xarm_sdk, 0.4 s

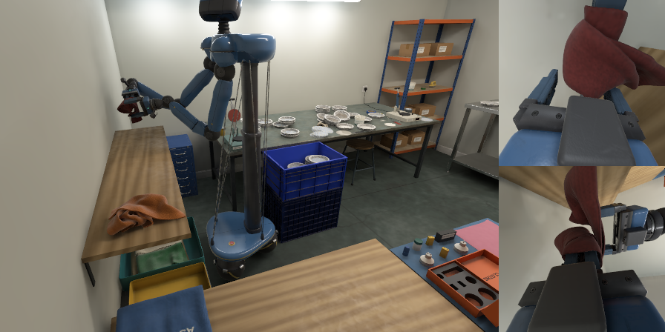R 616 -73 1311, 6 92 -38, -99 11 12, 15. L 612 -6 1295, 99 -11 -13, -16 -36 -92, 88. Base. Camera 363 1708 1676, -24 -87 -44, -96 27 -2
right.set_servo_cartesian([616.3, -73.2, 1310.8, 162.9, 66.8, -112.0])
right.set_gripper_position(132)
left.set_servo_cartesian([612.1, -6.2, 1294.6, -98.0, -21.8, -93.3])
left.set_gripper_position(792)
base.move(0.0, 0.0, 0.0)

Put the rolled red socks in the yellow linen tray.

right.set_servo_cartesian([616.4, -73.2, 1310.8, 162.9, 66.7, -112.0])
right.set_gripper_position(133)
left.set_servo_cartesian([613.6, -24.2, 1300.2, -97.9, -21.9, -93.4])
base.move(0.0, -0.1, 0.0)
